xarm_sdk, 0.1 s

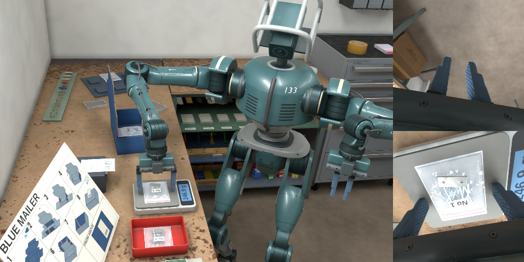R 476 -267 45, 14 9 -99, -55 84 0, 98. L 403 290 172, 20 0 -98, 1 100 0, 24. Base. Camera 1476 232 913, -81 -30 -50, -38 92 6
right.set_servo_cartesian([476.3, -267.1, 44.7, -179.8, 9.7, -146.7])
right.set_gripper_position(756)
left.set_servo_cartesian([402.6, 289.7, 171.6, -180.0, 11.8, 179.5])
left.set_gripper_position(189)
base.move(0.0, 0.0, 0.0)

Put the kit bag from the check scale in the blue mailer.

right.set_servo_cartesian([476.4, -267.2, 43.8, -179.7, 9.7, -146.7])
right.set_gripper_position(618)
left.set_servo_cartesian([402.6, 289.7, 171.7, -180.0, 11.8, 179.5])
base.move(-0.1, 0.0, 0.0)
